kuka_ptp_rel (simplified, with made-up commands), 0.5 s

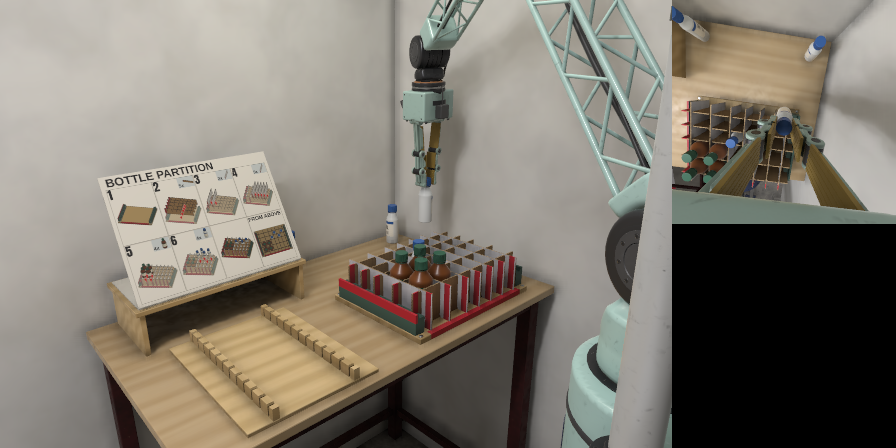R joints 24 36 89 0 54 -24, 796 -342 272, 2 -1 -100, 0 -100 1, 28. Torso joints 147. Camera -198 757 620, 75 -58 -31, -62 -78 -4

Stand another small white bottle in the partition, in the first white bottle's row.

PTP_REL {A1 -0.11, A2 -7.94, A3 14.09, A4 0.00, A5 -6.13, A6 0.10}
GRIP(20.5)
